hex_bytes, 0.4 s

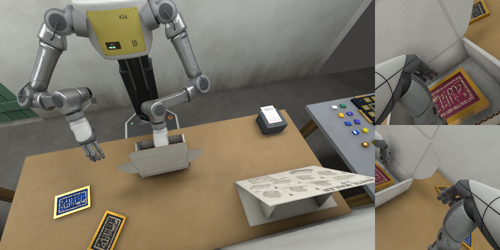R -402 719 364, 4 100 -7, 45 -8 -89, 104, tips 9 -12 132, 25 114 134, 7 115 134, -11 115 130. L -131 821 377, 1 100 -2, -22 2 98, 104, tips 9 10 133, 25 -113 135, 7 -113 135, -11 -113 131. Base. Camera 877, 0 83 55, 100 0 0

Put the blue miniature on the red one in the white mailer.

430A6D8CC84E7FB88C0008008008008008008008008008008008008006347F248B80C80386A000800800800800800800800800800800800800800800800
